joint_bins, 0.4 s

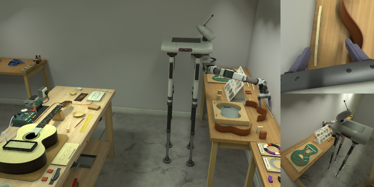R joints 69 102 -107 92 -108 75 98, 770 -340 57, 16 -46 -87, -94 -34 0, 86. Torso joints 686. Base. Camera -18 -2748 1256, -16 89 -43, 99 17 -1

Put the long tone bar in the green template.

125 118 120 115 121 119 124 198 128 128 128 128
